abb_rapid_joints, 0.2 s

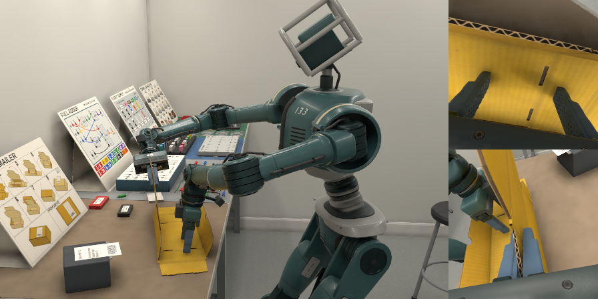R joints 75 42 -84 71 -39 66 -76, 539 -119 146, -7 86 -50, 99 1 -13, 3. L joints 81 22 -103 97 -110 73 -100, 455 47 16, 17 0 -99, 1 100 0, 80. Torso joints 399. Base. Camera 554 1407 656, -15 -96 -25, -99 16 0
T_ROB_R: MoveAbsJ [75.1,42.3,-84.2,70.7,-38.6,65.8,-76.3], vmax, fine, tool0;
T_ROB_R: g_MoveTo 2.6;
T_ROB_L: MoveAbsJ [81.3,21.7,-103.5,97.2,-110.3,72.7,-100.0], vmax, fine, tool0;
T_ROB_L: g_MoveTo 80.1;
Set_torso [399.3];
Set_base [0.0,0.0,0.0];

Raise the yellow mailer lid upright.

T_ROB_R: MoveAbsJ [73.3,44.7,-84.6,75.9,-38.7,64.0,-74.8], vmax, fine, tool0;
T_ROB_R: g_MoveTo 0.0;
T_ROB_L: MoveAbsJ [80.4,21.4,-104.1,96.1,-111.0,71.7,-100.0], vmax, fine, tool0;
T_ROB_L: g_MoveTo 80.2;
Set_torso [398.4];
Set_base [-0.1,0.1,0.0];
